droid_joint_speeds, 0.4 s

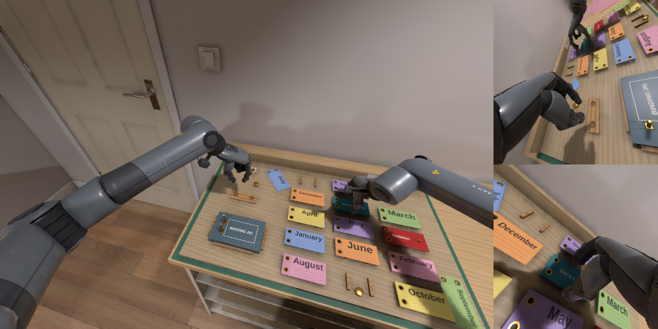R joints 30 76 -43 95 -129 50 -131, 577 -345 49, 0 0 -100, 97 -23 -1, 64, tips 17 7 124, 27 87 125, 6 87 125, -13 40 67. L joints 50 41 -46 94 78 -66 -25, 602 43 122, 0 0 -100, -28 96 0, 7, tips 17 -29 123, 25 -63 125, 6 -44 75, -13 -40 67. Torso joints 683. Base. Camera 133 3 623, 73 2 -68, 3 -100 0

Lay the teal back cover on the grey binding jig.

[-0.03, -0.06, -0.04, -0.07, -0.08, -0.08, 0.02, 0.33, 0.000, 0.000, 0.000, 0.000, 0.000, 0.000, 0.000, 0.000, 0.000, 0.000, 0.000, 0.000, 0.00, 0.00, 0.00, 0.00, 0.00, 0.00, 0.00, 0.92, 0.000, 0.000, 0.000, 0.000, 0.000, 0.000, 0.000, 0.000, 0.000, 0.000, 0.000, 0.000, 0.000, 0.000, 0.000, 0.000]
